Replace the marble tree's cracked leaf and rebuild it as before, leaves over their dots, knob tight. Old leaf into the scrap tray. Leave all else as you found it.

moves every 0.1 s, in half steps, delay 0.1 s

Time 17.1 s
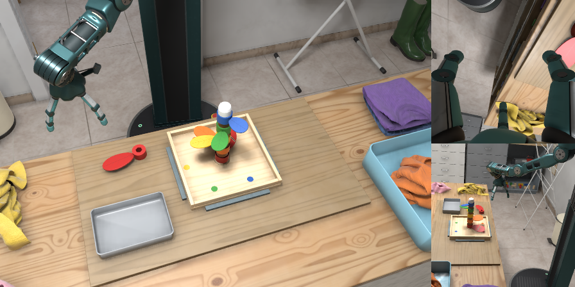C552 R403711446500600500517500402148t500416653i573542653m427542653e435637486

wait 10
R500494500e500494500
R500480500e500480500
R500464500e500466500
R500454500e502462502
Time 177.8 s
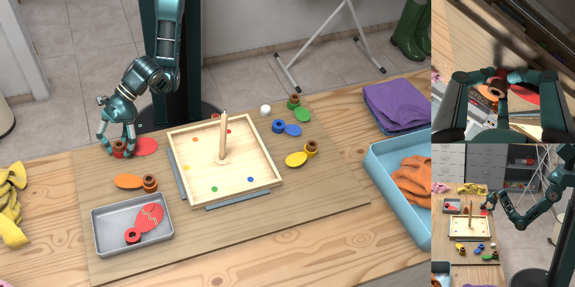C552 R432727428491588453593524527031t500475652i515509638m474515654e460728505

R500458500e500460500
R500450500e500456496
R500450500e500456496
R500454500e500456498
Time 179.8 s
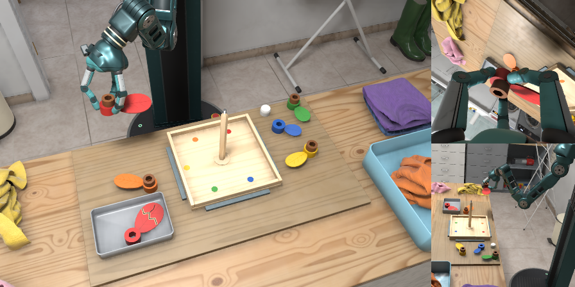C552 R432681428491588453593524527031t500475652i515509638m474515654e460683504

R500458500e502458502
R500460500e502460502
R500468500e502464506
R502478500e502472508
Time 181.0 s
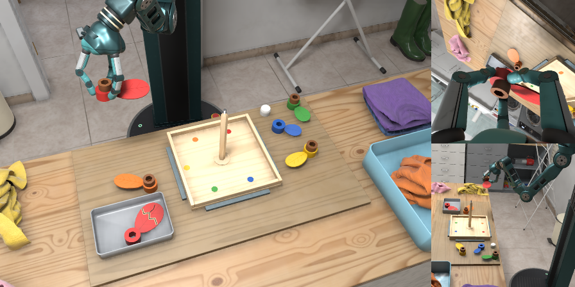C552 R433669428491588453593524527031t500475652i515509638m474515654e461670505

R552474496502476498500
R570480492502470498500
R582484491502466498500
R586488491502464498500
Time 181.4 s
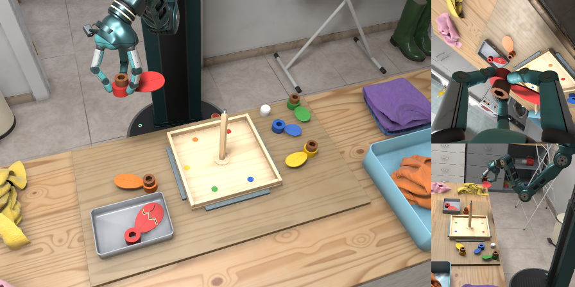C552 R446664427500588453587523544031t500475652i515509638m474515654e463668503

R586492493502462498500
R586494493504462498500
R586496491504462498500
R586498491502462498500
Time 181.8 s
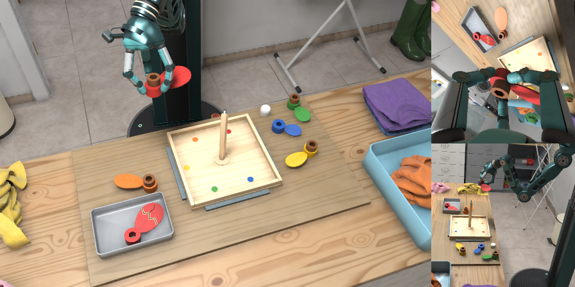C552 R465662425514590458571521567031t500475652i515509638m474515654e468667501

R586500491502462498500
R588504491502464500500
R588506491502464500500
R588508491504464498500
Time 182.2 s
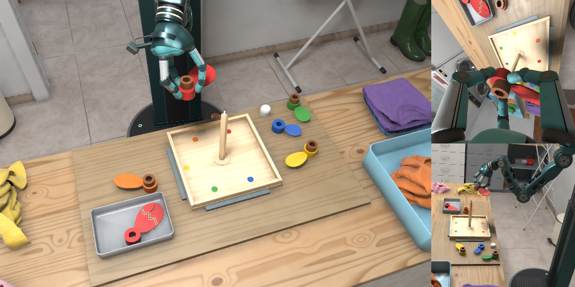C552 R485663423525590465550519585031t500475652i515509638m474515654e473666499

R584512491504464498500
R576518490502468500500
R554522494500478500500
R532520497500488500500
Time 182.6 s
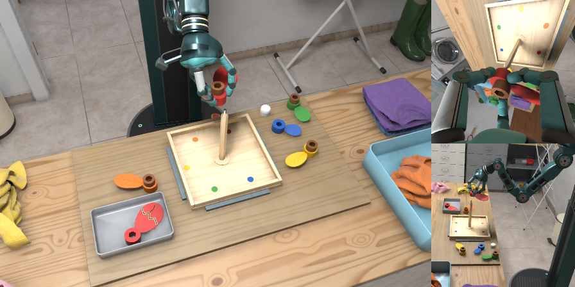C552 R502666421532591474527517595031t500475652i515509638m474515654e478664497

R514512500500494498500
R504504500
hold
hold
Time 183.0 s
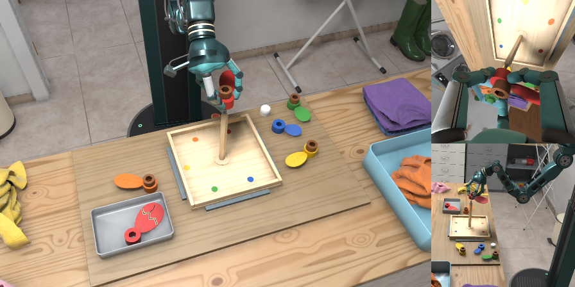C552 R505668421534591476523517596031t500475652i515509638m474515654e479665498

hold
R500504498504500502500
R498506496510500504500
R498508494512498504500
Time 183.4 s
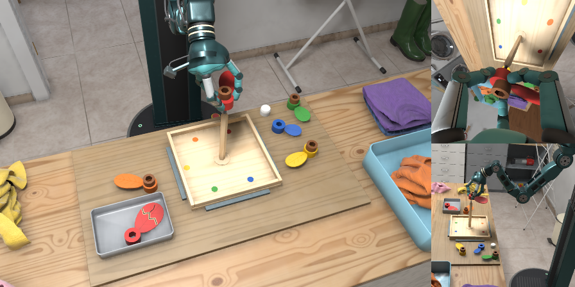C552 R505669421533592478523515596031t500475652i515509638m474515654e479664498

R500508494510498504500
R500510494510498504500
R500512496508500502500
R500518498
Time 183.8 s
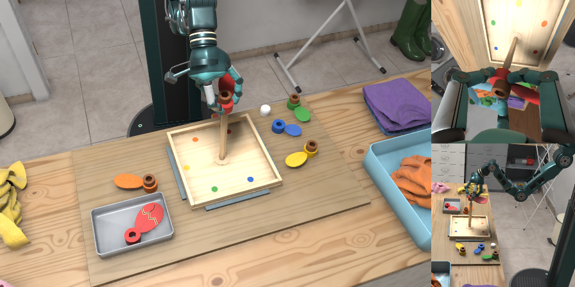C552 R505671420530594486522508597031t500475652i515509638m474515654e480661494

R500522500
R500524502
R500524502
R500520500
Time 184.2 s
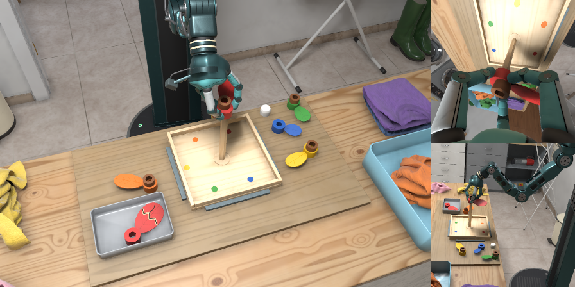C552 R505676420530594486522507597031t500475652i515509638m474515654e479663496

R500518500
hold
hold
hold
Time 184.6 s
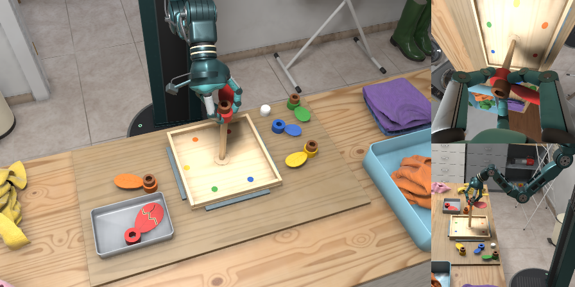C552 R505679420530594486522507597031t500476652i515509638m474515654e479664498

hold
R498500500
hold
hold
hold
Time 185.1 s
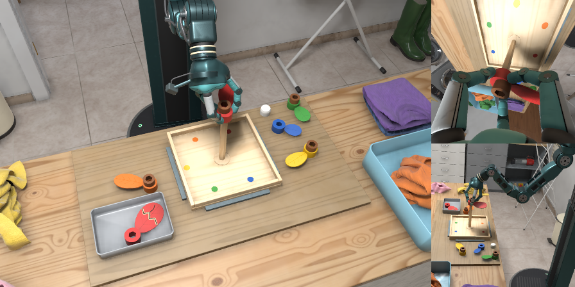C552 R505679420530594486522507597031t500476652i515509638m474515654e479664498

R500502500498502500500
R500504500496504500500
R500506502496504500500
R498506502496504500500
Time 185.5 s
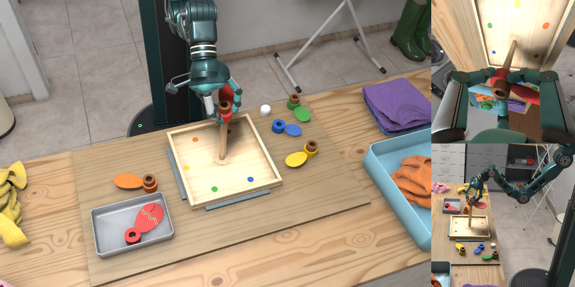C552 R505680420530594484524509597031t500476652i515509638m474515654e479665499

R498508502494504500500
R498510500494502500500
R498512500496500498500
R498514502496500498500
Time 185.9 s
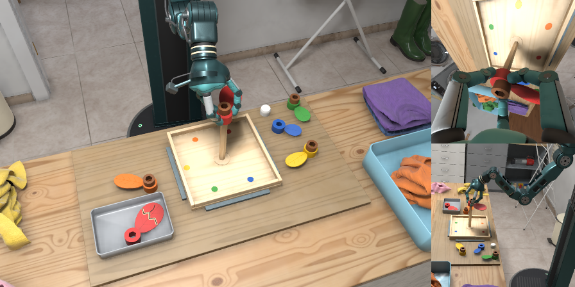C552 R505682420530593480526513596031t500476652i515509638m474515654e479667502

R498518500496502498500
R498526500496500498500
R498540502492500492500
R498550502488500488500
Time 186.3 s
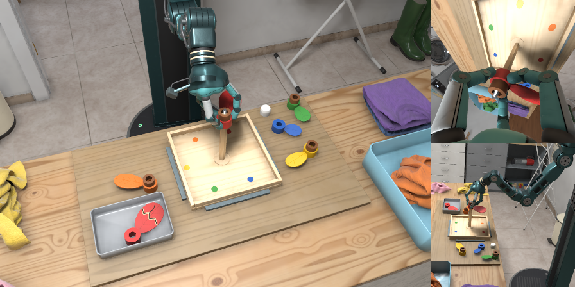C552 R505686420532592477526515595031t500476652i515508638m474515654e477669505

R498556502490500492500
R498560500496500496500
R498564500
R498566500
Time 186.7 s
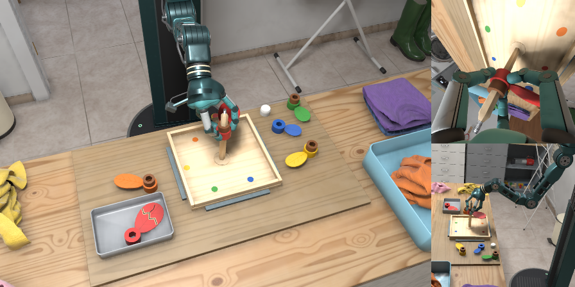C552 R505699420537589472527518595031t500476652i514508637m474515655e475674513

R498564500
R498564500
R498564500
R498562500
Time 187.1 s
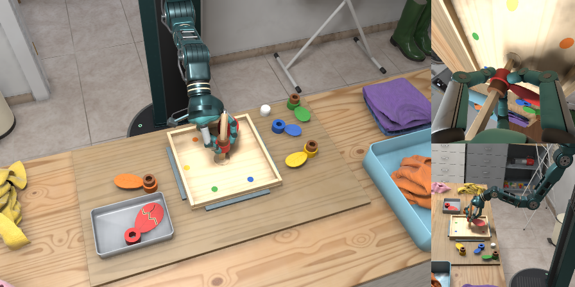C552 R505713420537589472527518595031t500476652i515508637m474515655e474675516

R498552502
R498538502
R498522500
hold
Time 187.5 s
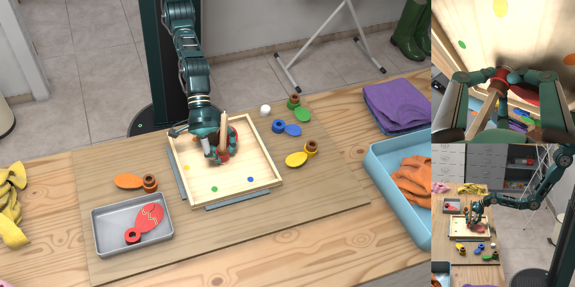C552 R505723420537588472527519595031t500476652i514508637m474515655e474676518

hold
Rt500494500i499500500m495503500
Rt500496499
Rt500496498
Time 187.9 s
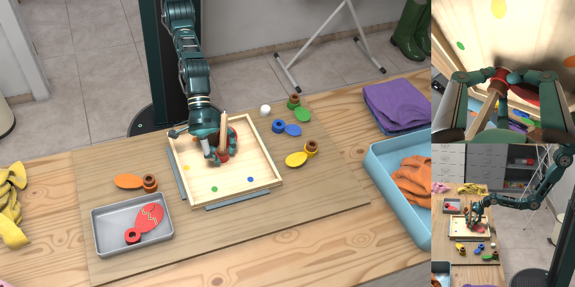C552 R505723420537589472527519594034t500473652i514508637m471516655e474676518

Rt500494500
Rt500491501i501500500m499500499
Rm499501499
hold
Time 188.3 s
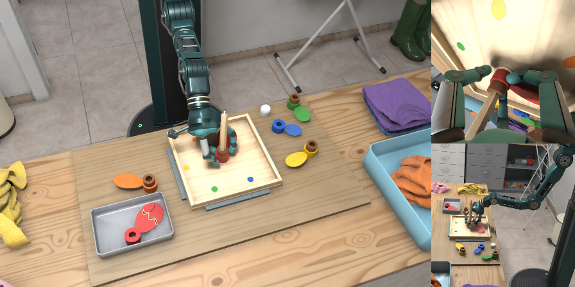C552 R504723420537589472527519594041t500465652i514508637m469518654e474676518

Rm500500499
Rm500500499
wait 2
R498482504
R494464508
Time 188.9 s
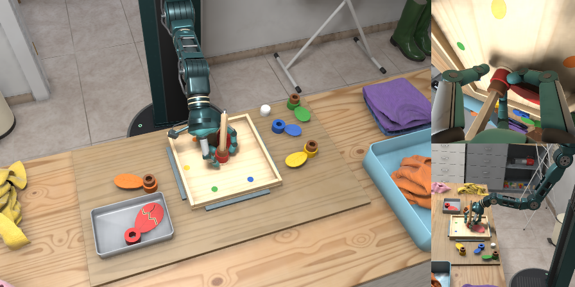C552 R504723420537589472527519594043t500463652i514508637m468518653e474676518

R483460517
R473468525
R465480529500502500500
R459490525500504500500
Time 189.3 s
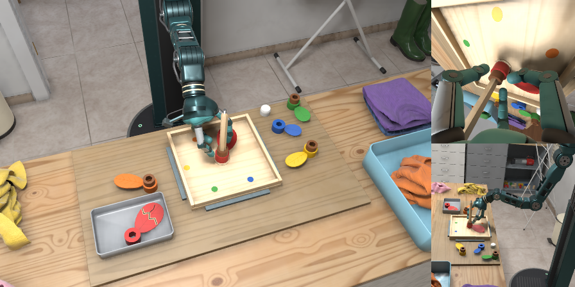C552 R500715424537588472527519594043t500463652i514508637m468518653e472677521

R444494504498512500500
R431492476498522502500
R419490455498528502500
R414492443498530502500
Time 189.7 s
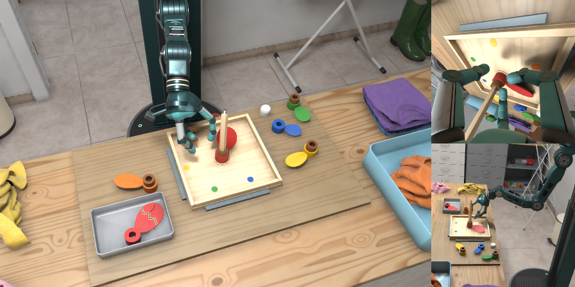C552 R487713423533588466538520590043t500463652i514508637m468518653e469678524

R412494437498530502500
R416496435498528504500
R418500435498528504500
R422504439498526504500
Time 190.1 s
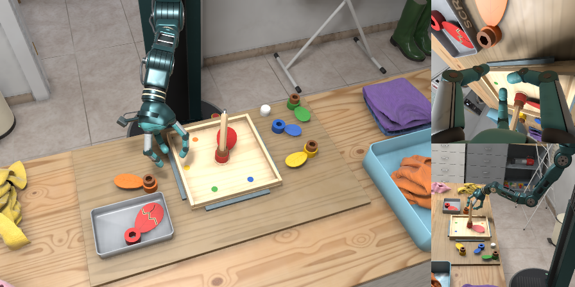C552 R468712409524588459556522580043t500463652i514508637m468518653e466675514

R441510454498518504500
R463516469498512502500
R482512485
hold
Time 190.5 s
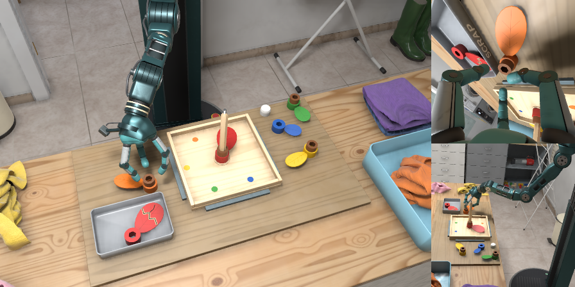C552 R456715400517588456566523572043t500463652i514508637m468518653e463670504

hold
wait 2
R500500500
hold
hold
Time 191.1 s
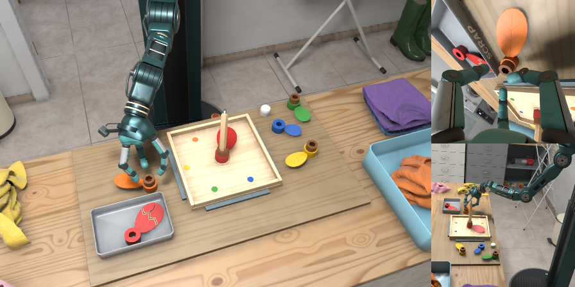C552 R456715400517588455566524572043t500463652i514508637m468518653e463669504

R500508502
R498518504
R498528506
R498532504
R498538504
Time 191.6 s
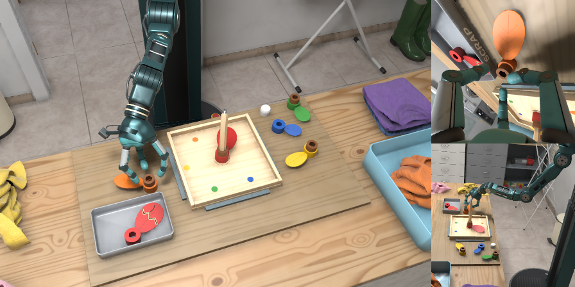C552 R456719400517588455566524572043t500463652i514508637m468518653e463670505

R500542502
R502536496
R502522492
R502510494
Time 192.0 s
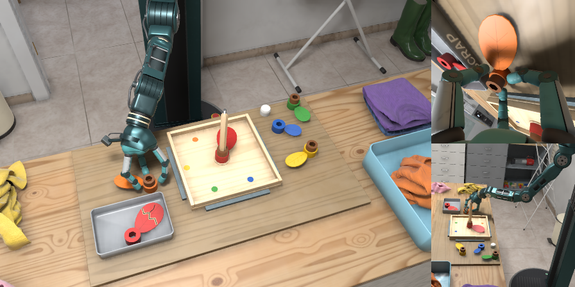C552 R456727401517588455566524572043t500463652i514508637m468518653e463669504

hold
hold
hold
hold
Rt500505501m505497500
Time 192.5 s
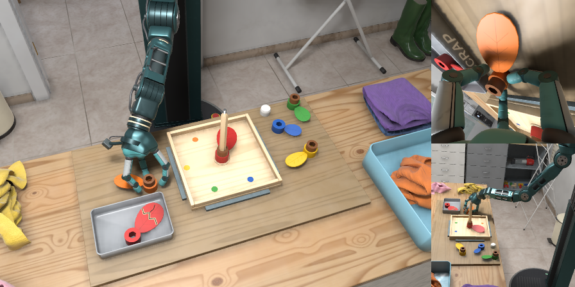C552 R456728400517588455566524572043t500463652i514508637m468518653e463669503

Rm503498501
Rt500506501m503498501
Rt500508500m504498501
Rm505497500
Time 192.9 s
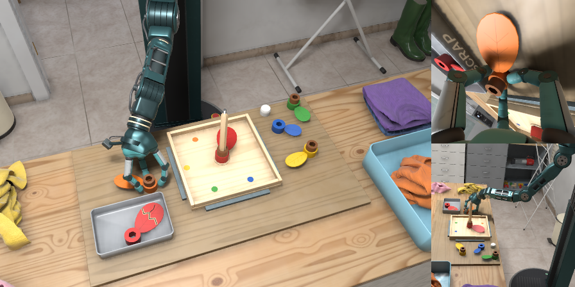C552 R456728400517588455566524572037t500469653i514508637m471516654e463669503

Rt500504499m505497499
Rt500503499m506496499
Rt500504498m506496498
Rt500505498
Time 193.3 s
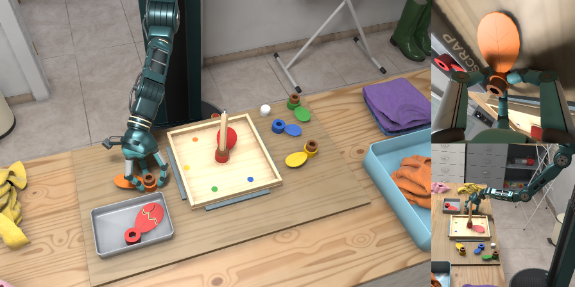C552 R456728400517588455566524572031t500474653i515508637m475515654e463669503

Rt500505498
Ri499499500m505497499
Rt500506499
R500498500
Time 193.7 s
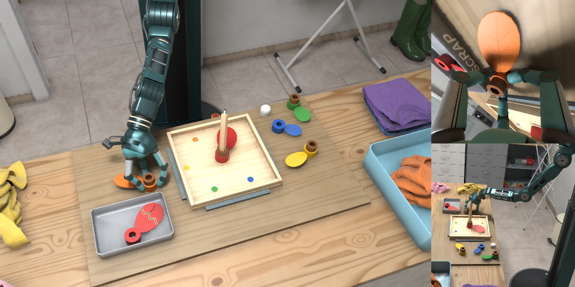C552 R456728400517588455566524572031t500474652i515509637m475514654e463669503

R500482500
R502464500
R510450504500502500500
R520440509502506500500
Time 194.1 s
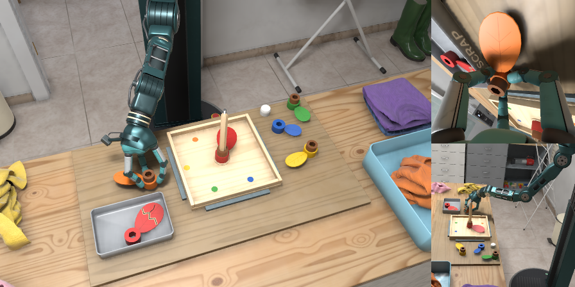C552 R456723400517588455566524571031t500475653i515509638m475515654e463669504

R532428513502512500500
R543420517502514500500
R549418522502516500500
R553418524502518500500
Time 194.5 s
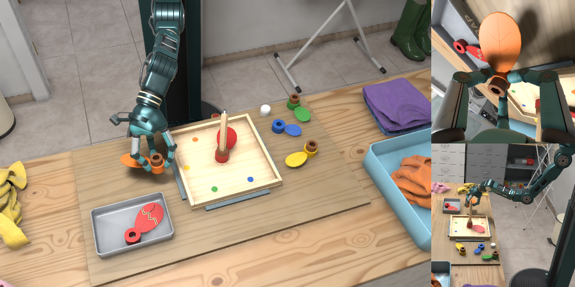C552 R464707403513588455572523566031t500475653i515509638m475515654e467671506

R557420524502518500500
R559420524502520500500
R563422524502520500500
R565426526502520500500
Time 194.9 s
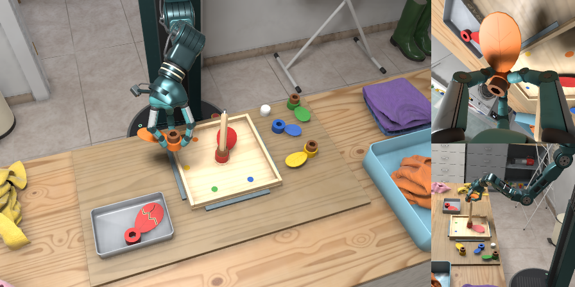C552 R476690409506589454581523555031t500475653i515509638m475515654e474669505

R567428528502520502500
R571432528504522500500
R575438530504522500500
R575444530504522500500
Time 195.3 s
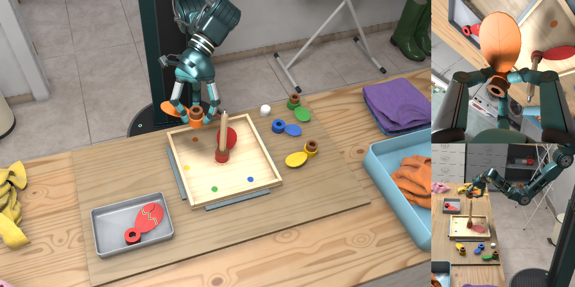C552 R491674415499589455588522542031t500475653i515509638m475515654e485665500

R569458528502522500500
R561474526502518500500
R543494517502512500500
R524508509502508500500
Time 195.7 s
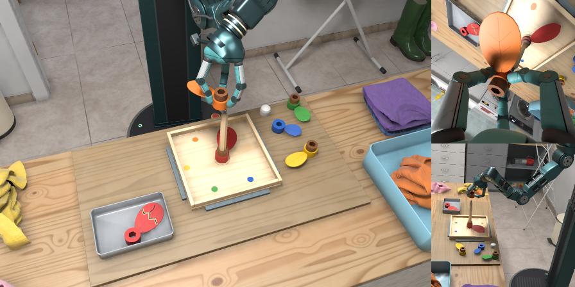C552 R505667421492590457593522529031t500475653i515509638m475515654e497658497

R510510504
hold
hold
hold
